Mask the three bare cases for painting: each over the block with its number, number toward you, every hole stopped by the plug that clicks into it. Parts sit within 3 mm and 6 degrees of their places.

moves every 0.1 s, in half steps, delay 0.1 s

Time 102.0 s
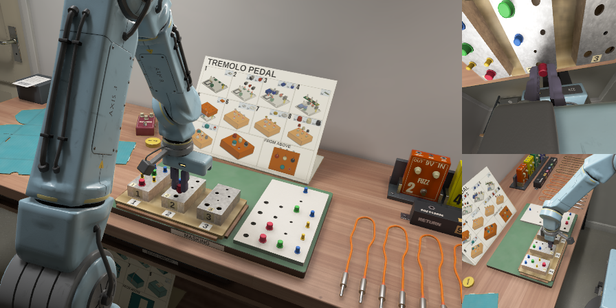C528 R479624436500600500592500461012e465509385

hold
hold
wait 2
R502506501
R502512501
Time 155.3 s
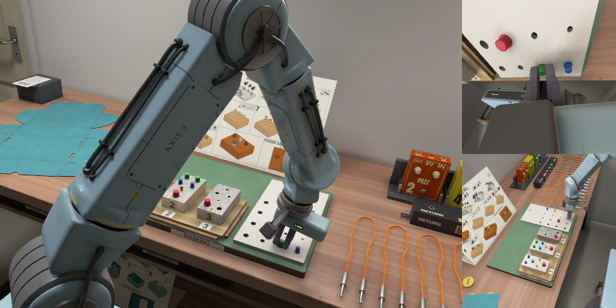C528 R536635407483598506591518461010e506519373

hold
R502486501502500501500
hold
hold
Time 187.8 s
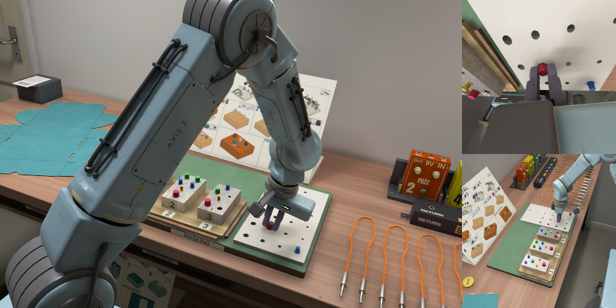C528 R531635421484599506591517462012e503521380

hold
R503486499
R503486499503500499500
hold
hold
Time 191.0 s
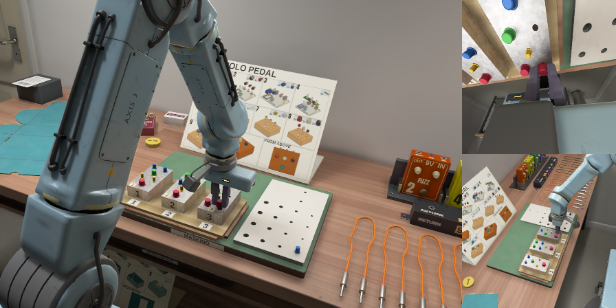C528 R503626426499600500592501461012e478510382

R500528500
R500526500
hold
R500512500
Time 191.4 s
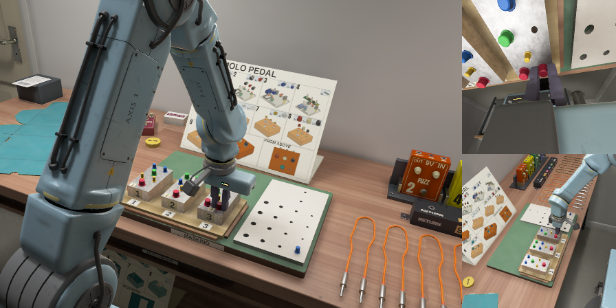C528 R503628426500600501592500461013e478511383

R500504500
R500502500
hold
R500500500
hold
R500500500500500500510
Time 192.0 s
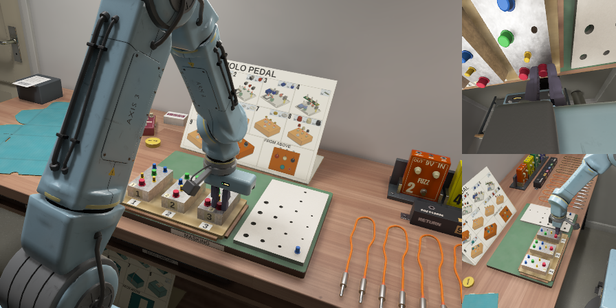C528 R503628426500600500592500461012e478511383

R500500500498500499507
hold
hold
R500498500
R497484501
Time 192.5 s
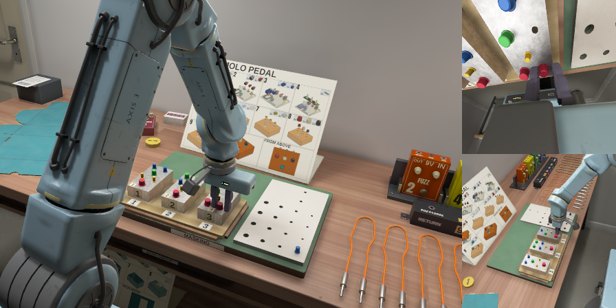C528 R503628426500600500592500461020e478511383

R501468498
R521466488
R543476476500500500496
R564486467
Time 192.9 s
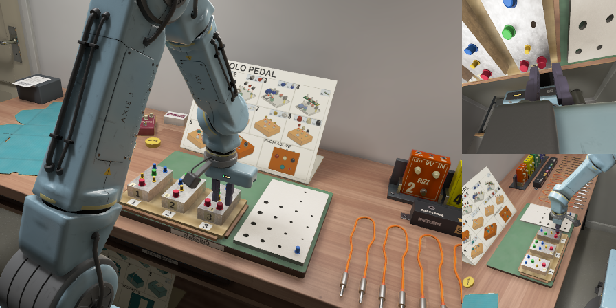C528 R504623425500600500592500461020e477509379

R577492458
R582498455
R581502456
R580510458
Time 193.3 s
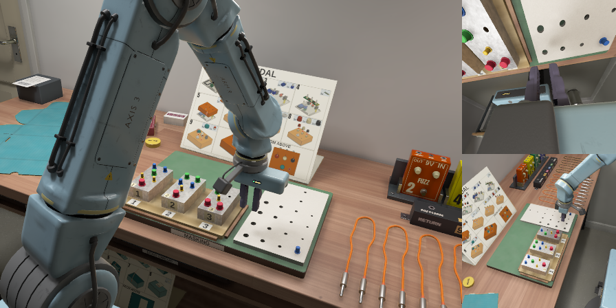C528 R520620416500600500592500461016e483509375

R578522457
R570534461
R563542465
R546538476
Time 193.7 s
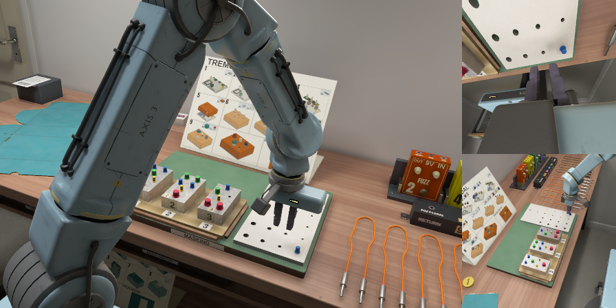C528 R537625407500600500592500461016e493513374

R529528486
R513514495
R504504498
hold
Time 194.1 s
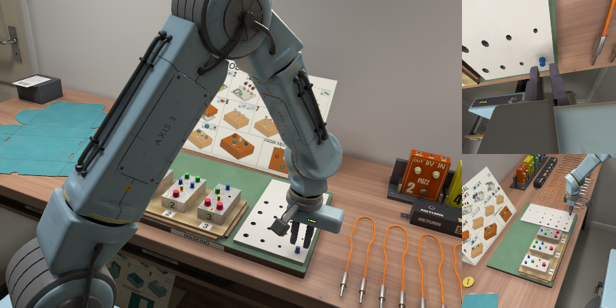C528 R544631403500600500592500461016e501516375

hold
hold
R498516499
R498530499
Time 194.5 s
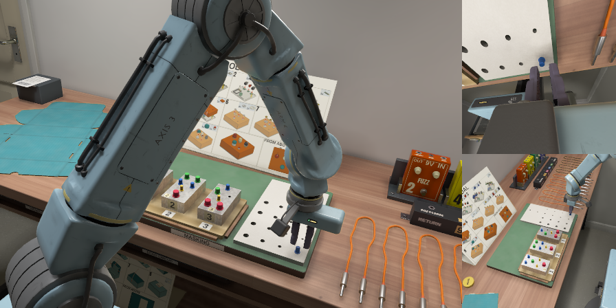C528 R544632403500600500592500461016e501516375

R500526500
R503510499500500500485
hold
R503502499
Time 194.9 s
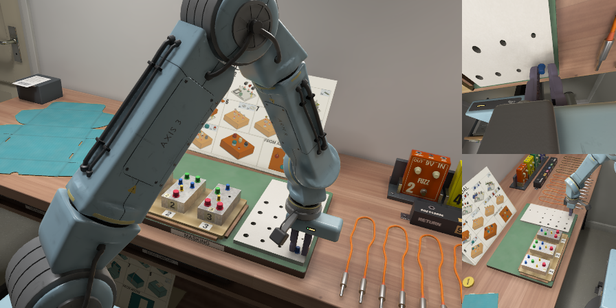C528 R544636403500600500592500461009e503519376

hold
hold
R501496498504500505500
R503492499505500511500
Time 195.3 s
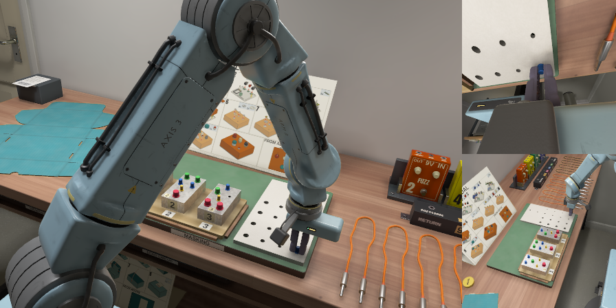C528 R544636403499600500592500461007e503519376

R503490499505500511500
R503486499504500508500
hold
hold
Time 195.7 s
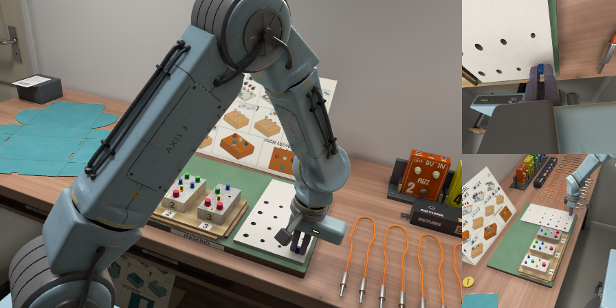C528 R544636403492600503592509461008e507520373

R503486499503500502500
R503486499504500508500
R503484499504500508500
R503484499504500508500
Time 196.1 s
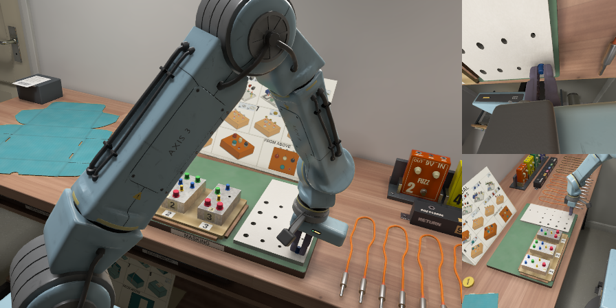C528 R544636403488599504591513461008e508520372

R503484499504500508500
R503484499504500508500
R504484498504500508500
R504484498506502509500
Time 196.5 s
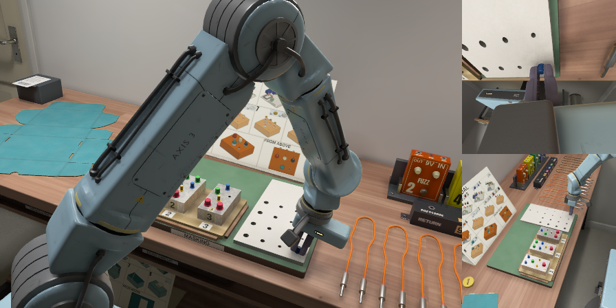C528 R544636403482598506591519462008e510521370

R503484499506500509500
R503484499504500508500
R503484499504500508500
R504484498506500509500
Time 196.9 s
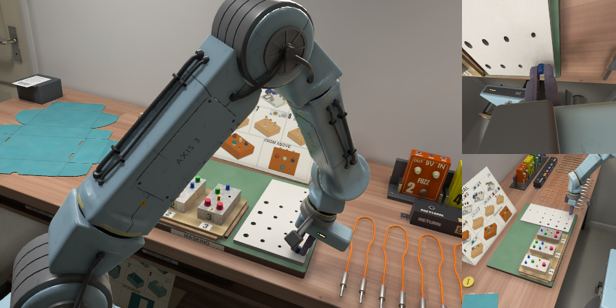C528 R545635403477597509589525462008e513522368

R504484498506500509500
R504484498505500511500
R503484499505500511500
R504484498504502508500
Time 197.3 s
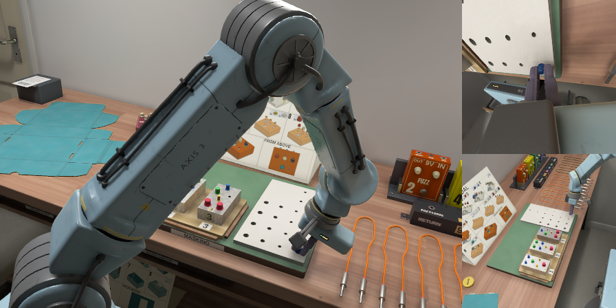C528 R545635403470594512587533463008e516524366

R503486499504500505500
hold
R503486499
hold
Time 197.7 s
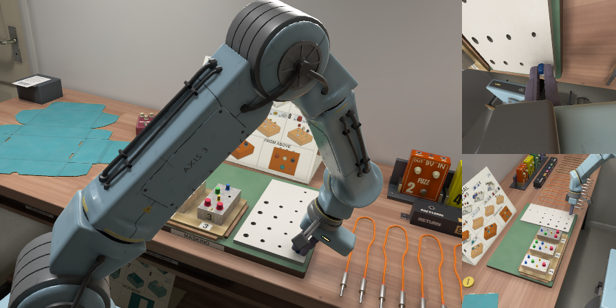C528 R545635403467593513586536464008e517525365

hold
hold
hold
R503486499501502503500
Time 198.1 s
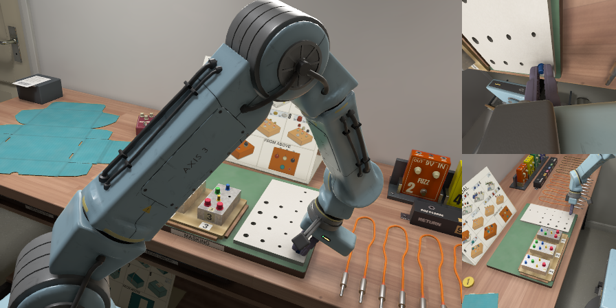C528 R545635403467593514586536464008e517525365

hold
R503486499503500502500
hold
hold
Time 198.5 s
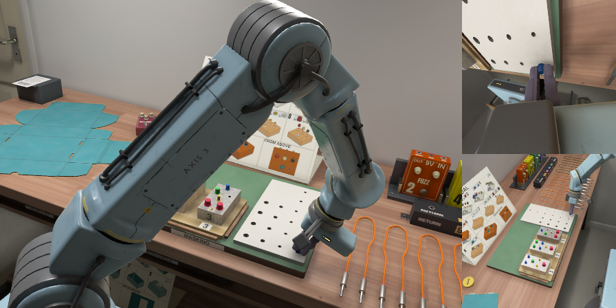C528 R545635403466593514586537464008e518525365

hold
hold
R501488498501500503500
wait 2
R501488498502500501500
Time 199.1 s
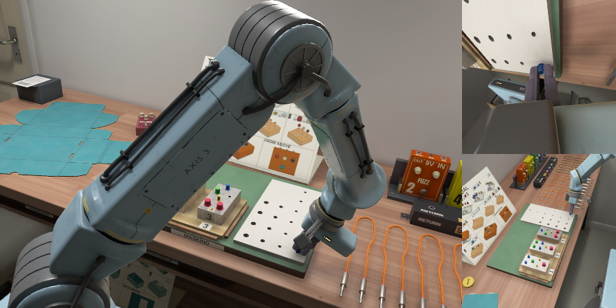C528 R545635403465593514585538464008e518525365

hold
R500502500501500503500
hold
hold
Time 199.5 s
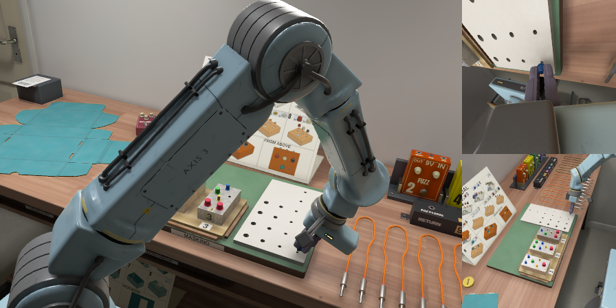C528 R545633402464592515585539464008e518525364

hold
R497492501495500487500
R496482502489500473500
R488474511490500476500
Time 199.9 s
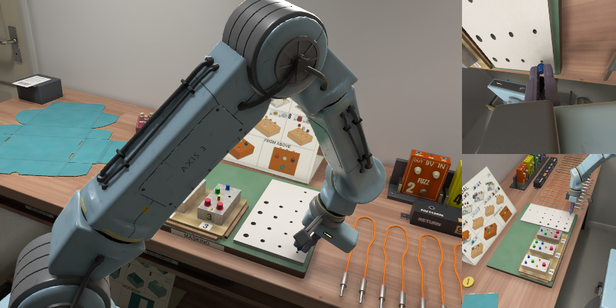C528 R545632402470595513587532463008e516523364

R479474520494500488500
R463470536496500492500
R446466550495500489500
R438474559495500489500
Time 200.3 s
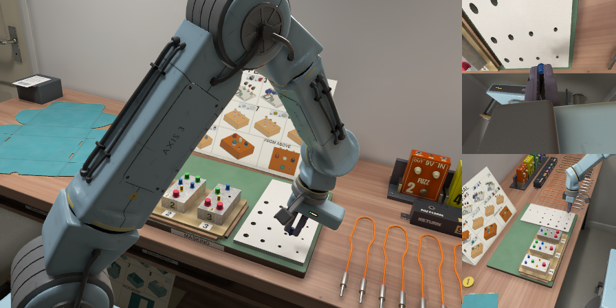C528 R539626408481598508590521462008e505517369

R435488562495500489500
R434496564495500489500
R431498564495500487500
R435500562496500488500
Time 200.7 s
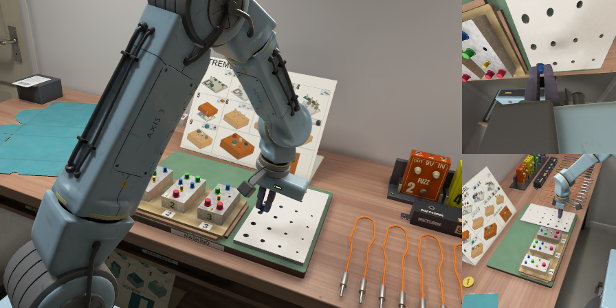C528 R524623422490599504591511461007e494513376

R439500557495500489500
R447502549496500492500
R458502539497500493500
R474502528499500494500
